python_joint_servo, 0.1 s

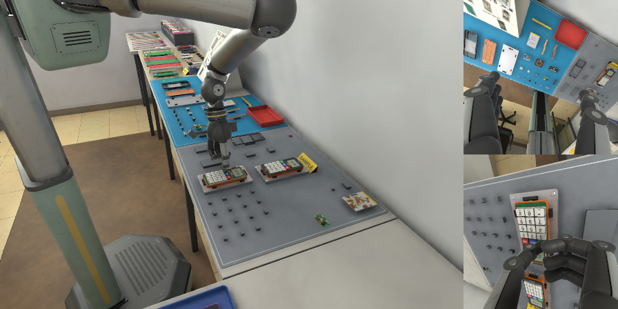R joints 83 44 -126 119 -76 -23 98, 322 -321 46, -11 -32 -94, 32 88 -34, 0, tips 0 0 145, 23 11 109, 0 11 108, -23 11 108. L joints 130 4 -125 74 -72 46 -115, 595 52 430, 0 0 -100, 0 -100 0, 126, tips 0 76 145, 23 -74 147, 0 -74 147, -23 -74 147. Torso joints 882. Base. Camera -113 -866 557, 54 63 -56, 76 -65 0
right.servo_j([1.443, 0.760, -2.200, 2.080, -1.334, -0.398, 1.716])
right.gripper.move(0.000)
right.move_thumb(0.000, 0.000, 0.145)
right.move_index(0.023, 0.011, 0.109)
right.move_middle(0.000, 0.011, 0.108)
right.move_ring(-0.023, 0.011, 0.108)
left.servo_j([2.267, 0.069, -2.183, 1.291, -1.256, 0.811, -2.008])
left.gripper.move(0.126)
left.move_thumb(0.000, 0.076, 0.145)
left.move_index(0.023, -0.074, 0.147)
left.move_middle(0.000, -0.074, 0.147)
left.move_ring(-0.023, -0.074, 0.147)
torso.move(0.882)
base.move(0.000, 0.000, 0.000)

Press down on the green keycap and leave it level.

right.servo_j([1.441, 0.765, -2.203, 2.079, -1.329, -0.402, 1.708])
right.move_middle(0.000, 0.012, 0.109)
left.servo_j([2.267, 0.068, -2.184, 1.290, -1.256, 0.812, -2.009])
